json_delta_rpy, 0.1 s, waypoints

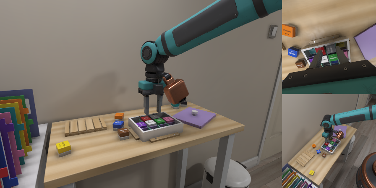R 706 125 60, 0 0 -100, -16 -99 0, 45. Camera 234 505 294, 80 -54 -27, -56 -83 1

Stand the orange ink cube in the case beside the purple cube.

{"arm": {"position": {"x": 20.9, "y": 19.9, "z": 15.0}, "rotation": {"roll": 0.0, "pitch": 0.1, "yaw": -6.0}}}
